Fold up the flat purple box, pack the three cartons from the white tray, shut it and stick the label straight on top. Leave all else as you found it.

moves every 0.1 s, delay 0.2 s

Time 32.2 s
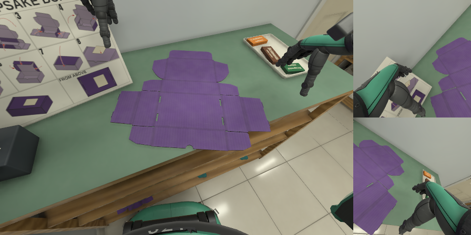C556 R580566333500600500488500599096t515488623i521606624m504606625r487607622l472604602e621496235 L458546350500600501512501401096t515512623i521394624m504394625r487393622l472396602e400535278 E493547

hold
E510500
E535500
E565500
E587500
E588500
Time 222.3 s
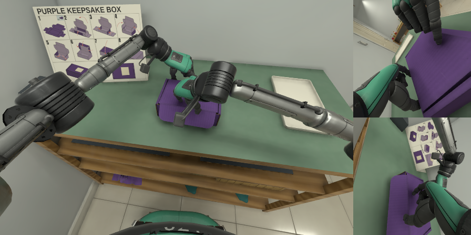C553 R510593336525595520431503573038t514512624i515588625m506543575r490540566l478539560e596561280 L507601378519595525405512528047t515495624i516409625m506457575r490460566l478461560e441553301 E503547

Rt501498500
R504510500497501498500i503496501 Li500501500
Ri504495501
R504509500498501498500 Li501501500
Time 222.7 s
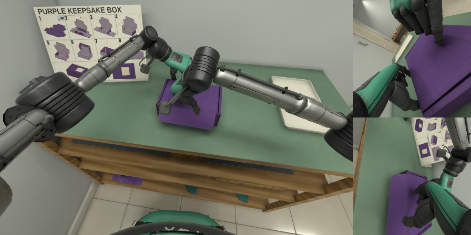C553 R509593336534594510436515575044t515507624i513589625m506543575r490540566l478539560e588559286 L508601378519595525405512529047t515495624i515410625m506457575r490460566l478461560e442553302 E503547

R506503500500503504500 Li501501500
R508497500503506510500i504494501
R508491501505507513500i503493501 Li501502500
R506485502506507514500
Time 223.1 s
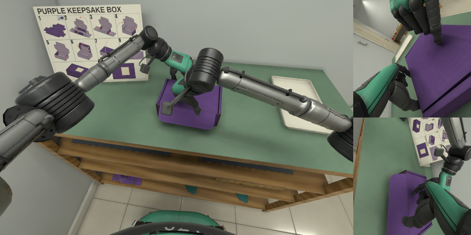C553 R510593335530595510438511577043t515507624i515588625m506543575r490540566l478539560e590559285 L508601378520595524405512529047t515495624i515410625m506457575r490460566l478461560e442553301 E503547

R504482503504506511500
R503480506500505506500i500499500
R503478510496503499500i500501500 Li500500501
R502477513492501494500i499502500e485481520
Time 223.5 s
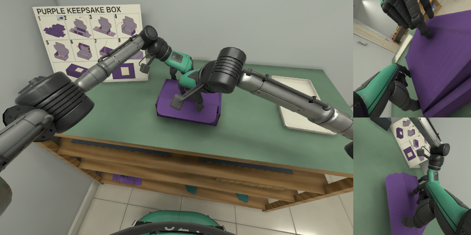C553 R511586337514598515445495583041t515507624i517583626m506543575r490540566l478539560e596561280 L507601378519595525405512529046t515495624i516412625m506457575r490460566l478461560e441553301 E503547

R500477515491500490500i498502500
R500478516491499488500i498502499 Li500501500
R501479517492497487500
R501482516493497488500
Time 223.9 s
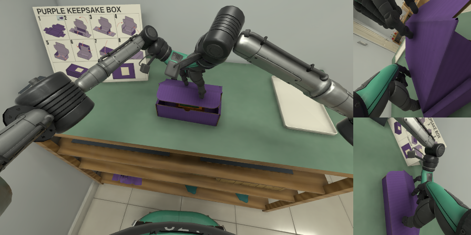C553 R512577342523597504446510584042t516507624i516585626m506543575r490540566l478539560e591554286 L507601378519595525405512529047t515495624i515411626m506457575r490460566l478461560e441553301 E503547

R501489509496498493500i500501500 Li500501500
R500496503
hold
hold
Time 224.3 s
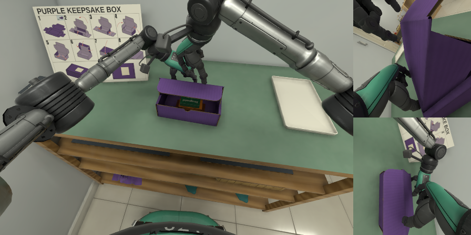C553 R513571346536593496446525580043t515507624i515586625m506543575r490540566l478539560e582546293 L508601378519595525405512529046t515495624i515411626m506457575r490460566l478461560e442553301 E503547

hold
hold
R500500499
R500500498
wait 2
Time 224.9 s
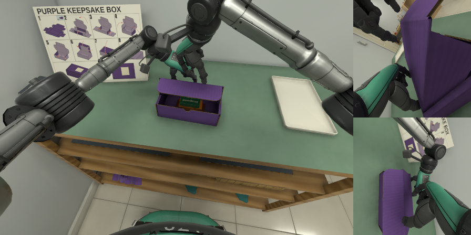C553 R513571346536593497446524580043t515507624i515587625m506543575r490540566l478539560e582546293 L507601378519595525405512529046t515495624i515412626m506457575r490460566l478461560e442553301 E503547

hold
R499501490505505498500t500495500i500505500 Li500499500
R498503480510510497500t500489500i500511500
R498505475513512497500t500489500i500511500
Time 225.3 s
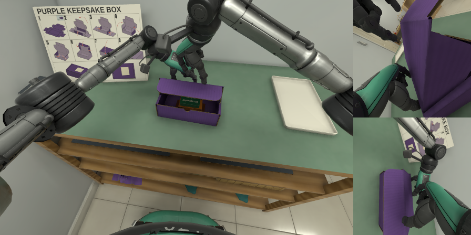C553 R513571346536593497447524581043t515507624i515587625m506543575r490540566l478539560e582546293 L507601378519595525405512529046t515495624i515412626m506457575r490460566l478461560e441553301 E503547

R498507476513512498500 Li501500499
R498511480512508502500
R499516486511504505500 Li501500500
R500519489510501507500
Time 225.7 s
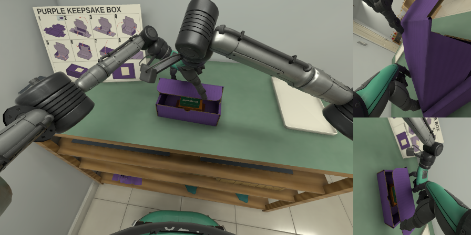C553 R513573337539591508462508592061t515495624i515599625m506543575r490540566l478539560e583549292 L507601378519595525405512529046t515495624i515412625m506457575r490460566l478461560e442553301 E503547

R500520490509499508500e518512485
R499519491509498507500i500499500e517510486
R499519492509498506500
R499519493508498505500i500499501
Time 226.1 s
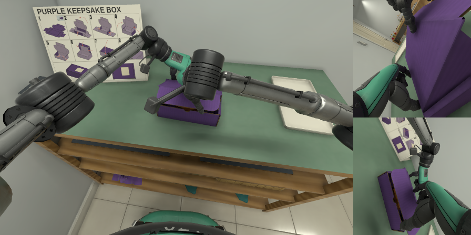C553 R512581333530593522463490592061t515495624i515600625m506543575r490540566l478539560e590555287 L507601378519595525405512529046t515495624i516411625m506457575r490460566l478461560e442553301 E503547

R500517494508498504500
R500516494508498504500 Li499499500
R500515494508497504500i501498500
R500510496
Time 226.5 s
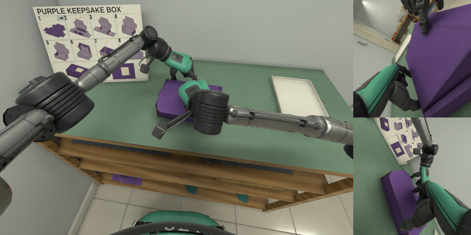C553 R512589330522591535462475589061t515495624i514600626m506543575r490540566l478539560e595559281 L507601378519595525405512529046t515495624i516411625m506457575r490460566l478461560e442553301 E503547

hold
R500500500500500500500 Li500501500
R500500500
hold
hold
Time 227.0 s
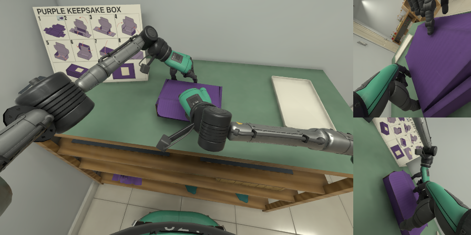C553 R511592329519589541460469586061t515495624i515599625m506543575r490540566l478539560e598562278 L507601378519595525405512529047t515495624i515411625m506457575r490460566l478461560e442553301 E503547

R498502501504496498500
R497503502508491496500
R499504503511491498500
R501503503513492502500e514498488
R502500504513492503500
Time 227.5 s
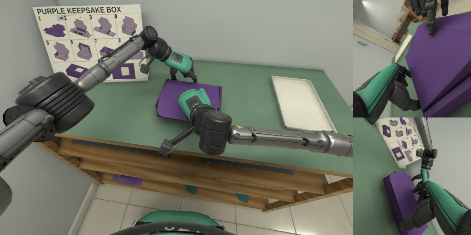C553 R511593330519586547454465582061t515495624i515598625m506543575r490540566l478539560e599561277 L507601378519595525405512529046t515495624i515411625m506457575r490460566l478461560e442553301 E503547

R502497506512491502500t499501500
R501496508512490500500
R501495509512490499500
R501492508507492498500t498502501 Li501499500
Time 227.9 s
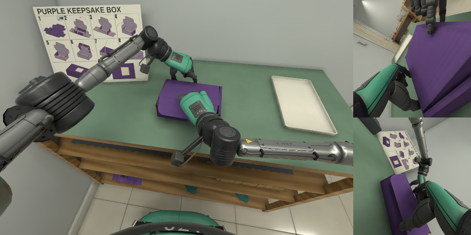C553 R511593333510576564446450568062t516494624i515598625m506543575r490540566l478539560e605561272 L507601378519595525405512529046t515495624i515412625m506457575r490460566l478461560e441553301 E503547

R501489508502496497500t498503501i500501500
R501486509500498497500t498504501
R500487509500497497500t497505501
R500493508504491494500
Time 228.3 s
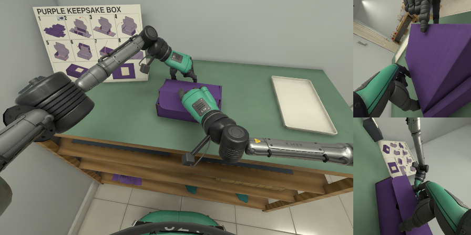C553 R511589336504569572438445556064t516492624i515599625m506543575r490540566l478539560e608558270 L507601378519595525405512529046t515495624i515412625m506457575r490460566l478461560e441553301 E503547

R499499506507485492500t497505501e509487495 Li501499500
R498503504507484491500t496506501i502498501
R498505502505486491500t494507501
R498504501502492493500t491507500i504498501 Li502498500
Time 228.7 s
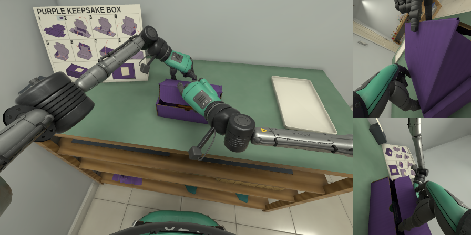C553 R511586340501565576428448546064t519492624i513600625m506543575r490540566l478539560e611554269 L507601378519595525405512528046t515495624i515412625m506457575r490460566l478461560e442553301 E503547

Rt494505501i503495502m500501499l500500499
Rt494507501i503491502m500500497r500500497l501500497 Li502497500
Rt493506501i503492502m500500497
Rt492510502i503490502m500500497r500500497l501500497
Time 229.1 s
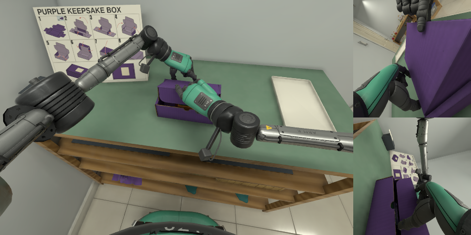C553 R510587340497562579420452535063t521494624i512601625m506543574r490540566l478539560e612552268 L507601378520595525405512528046t515495624i515412625m506457575r490460566l478461560e442553301 E503547

R499501500500498497500t491510502i503492502m500500497r500500497l501500497
R498502500498496492500t491509501i503493502m500500497r500500497
R496504500496495487500t494508501m500500497r500500497l500500498
R495506499494496485500i501497501m500500497r500501497l500501498
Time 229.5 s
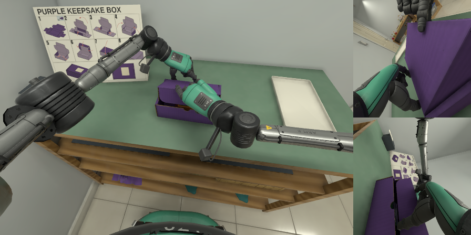C553 R510587340497562579419452534062t521494625i513597626m506544570r490540562l479539556e612551268 L507601378520595525405512528047t515495624i515411625m506457575r490460566l478461560e442553301 E503547

R495507498491498486500m500500497
R495507497488502488500t496502500i501500500m500501498l500501499
R496506496487505489500i501502499r499501500e483483522
R497506496487507490500m500500501e481485522 Li500499501
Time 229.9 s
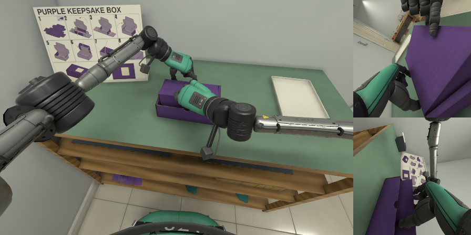C553 R509589339505568573411470533054t520498625i514591627m506544566r490541559l479540553e609545274 L507601378519595525405512528047t515495624i515411625m506457575r490460566l478461560e442553301 E503547

R497506495488508490500i501503500l500500501
R497506495488509490500t499495499i501507499m500499508r500499507l500499506
R497506497488509490500i501508499 Li501502500
R498506498491507492500m500500506
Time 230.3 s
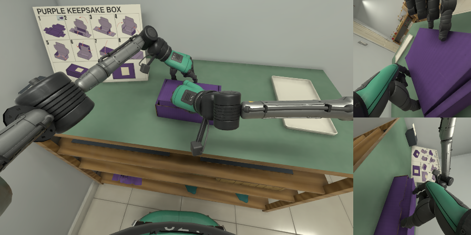C553 R508592337522578559412490546053t516500625i514593626m506544566r490541559l478541553e602540283 L508601378520595524405512529048t515495624i515409626m506457575r490460566l478461560e441553301 E503547

Ri502504499r500500502
Rl501500501
Li501502499
R500499500501499501500 L500500499
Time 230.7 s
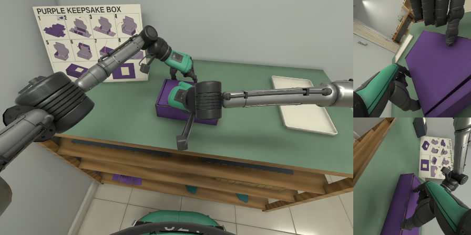C553 R508594335535581546416505555061t515495625i514600625m506543574r490540566l478540559e595538288 L508601378520595524405512529047t515495624i515410626m506457575r490460566l478461560e442553301 E503547

R500498500i501499500 L500500498
R500500499498501498500i500498500
R499504499494504494500
R499505499494505493500i500498501 Li500500501
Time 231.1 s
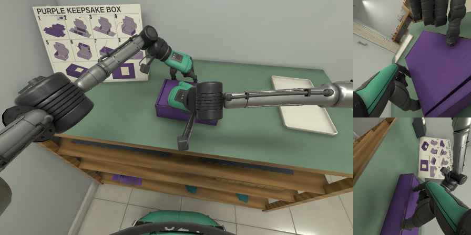C553 R508594335534581547416504554062t515495625i516601625m506543574r490540566l479539559e596538288 L508601377519595524405512529046t515495624i515412625m506457575r490460566l478461560e441554301 E503547

Ri500497501
hold
Ri501497501 L501501500
Ri501496501 L501500500t500499500
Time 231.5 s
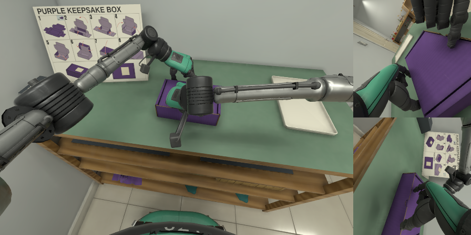C553 R508594335542581540419513558062t515495625i514601625m506543574r490540566l479539559e591537291 L508601377519595525405512529047t515495624i515411625m506457575r490460566l478461560e441554301 E503547

R504490499 L493491503t500493500i500506500
R508474497499500500500i501495502 L483477507t500489500i500511500
R519468507494500503500i500499501 L472467507500498499500t500494500i500505500m500500499r500500499
R534475522487501506500i500501500 L462464503500496498500t501484498i502515498m500500497r500500497l501500498
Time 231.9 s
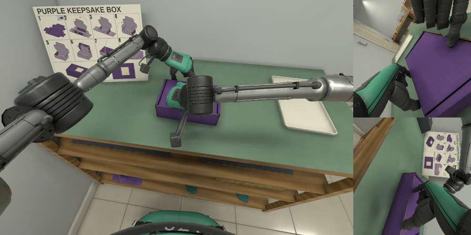C553 R508593334542581540419513558061t515495625i515598625m506543574r490540566l479539559e592537290 L507600378519595524405512529043t515493624i515413626m506457575r490460566l478461560e440553301 E503547

R544483534483501510500 L453472495500491497500t500499500i500502500m500499500r500500501l501500500
R547489539481501512500i500501499 L448484486499486495500t500497500i500505500r500500501e435511476
R548493541481501511500 L445494480499484494500t499504501i499496501m500500501l500500501
R547494540481501511500 L444496477499483494500t500502500
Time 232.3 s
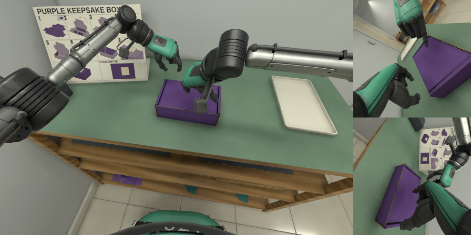C553 R521583342535590526418516556060t515495624i515597626m506543574r490540566l479539559e602532283 L491586379520594526404514522023t515480624i516427625m506457573r490460565l479461559e426552299 E503547

R542495535483501510500 L445496477499483494500i500497500
R535496529486500508500 L446496477498483495500
R522498518491500505500 L446496478498483495500
R509499507 L446495478499483494500e459485453
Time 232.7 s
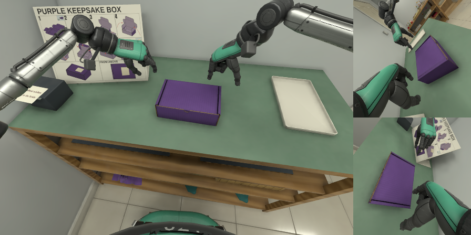C553 R540581357519598499417517552059t515495624i515594627m506543574r490540566l479539559e605533281 L468583370521593531403523497029t515484624i515423626m506457574r490460566l479461560e399556283 E503547

L446495478499483494500e462477451
Re500496501 L445495477499483494500
L445496477499483494500
L445495478499483495500
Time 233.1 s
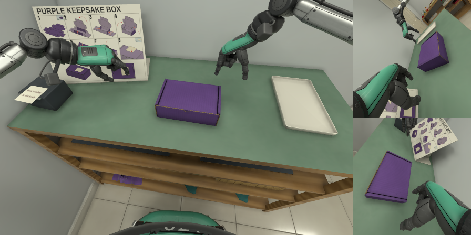C553 R545580362515598491416517551059t515495624i515594627m506543574r490540566l479539559e602533283 L444581360520591535409531472030t515484624i515422626m506457574r490460566l479461560e381550262 E503547

L446496479499483495500
L447495479499483494500
L446495478499483494500e500456467
L444495478499482495500e501478464
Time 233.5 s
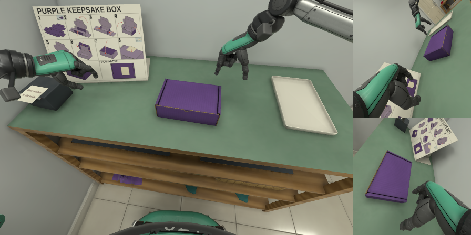C553 R545580362515598491416518551059t515495624i515594627m506543574r490540566l479539559e602532284 L421579351518590539422537450030t515484624i515422626m506457574r490460566l479461560e372531242 E503547

L445495478499483494500e502492464
L446495478499483494500e503499466
L446497478498483494500e504503468
L446495478499483495500e504507470
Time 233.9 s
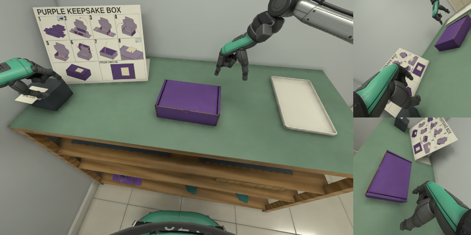C553 R545580362515598491416518551059t515495624i515594627m506543574r490540566l479539559e602533284 L397577341515589543440543432030t515484624i515422626m506457574r490460566l479461560e373518227 E503547

L446496478499483495500e505511470
L447496478499483495500e505515474
L450501482502484494500e505525477
L456509488507485493500e504535484
